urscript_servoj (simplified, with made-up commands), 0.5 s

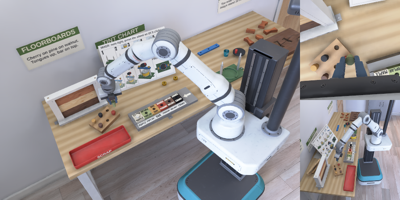R joints 56 38 92 -13 45 67, 372 -519 109, -7 -17 -98, -91 40 -1, 22. Torso joints 523. Base. Camera 740 399 1119, -38 -57 -73, -76 64 -10
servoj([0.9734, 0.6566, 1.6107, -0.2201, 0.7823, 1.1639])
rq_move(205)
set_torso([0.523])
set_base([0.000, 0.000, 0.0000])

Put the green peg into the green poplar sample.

servoj([1.0113, 0.3905, 2.0807, -0.2080, 0.5331, 0.7943])
rq_move(255)
set_base([0.000, 0.000, 0.0001])
